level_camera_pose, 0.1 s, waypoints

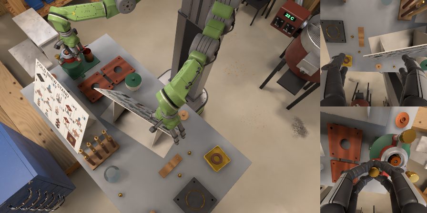R -428 1009 793, 0 100 0, -84 0 54, 0, tips 19 -6 147, 18 7 148, -18 7 147, -18 -7 147. L 50 875 323, 0 100 0, -70 0 72, 126, tips 18 74 147, 18 -74 147, -18 -74 147, -18 74 147. Base. Camera 1188, 2 90 43, 100 -3 0
R393752448500600500416500554000t500500500i500500500m500500500r500500500 L512719331500600500430500572126t500500500i500500500m500500500r500500500 B500500500

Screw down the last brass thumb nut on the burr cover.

R393752448500600500430500571000t500536473i500452457m500455461r500546460 L513719331
